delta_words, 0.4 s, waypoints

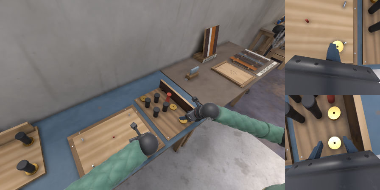R 305 729 494, -30 85 43, 82 0 57, 65. L -6 709 323, -21 84 49, 91 -1 40, 0. Base. Camera 795, 2 74 68, 100 -3 0

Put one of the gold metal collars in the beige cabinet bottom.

R right 0 L right 19 up 3 away 22 tipnear 1 cw 10 open 44 B500500500
